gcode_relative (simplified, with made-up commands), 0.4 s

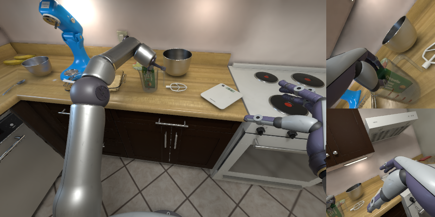R 345 -206 311, 78 51 -35, 62 -68 40, 106, tips 16 -12 136, 28 115 137, 5 116 138, -18 116 134. L 764 215 145, 34 28 -90, -94 4 -34, 24, tips 16 -28 137, 24 -70 138, 5 -67 138, -13 -66 134. Camera 51 13 538, 71 12 -70, 17 -99 0

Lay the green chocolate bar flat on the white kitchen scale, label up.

T2 G91 G1 X0.3 Y-0.2 Z-0.5 A0.0 B0.0 C0.0 S18.1
T2 M100 (index) -0.5 6.1 0.0
T2 M100 (middle) 0.0 6.4 0.0
T2 M100 (ring) 1.7 7.7 0.0
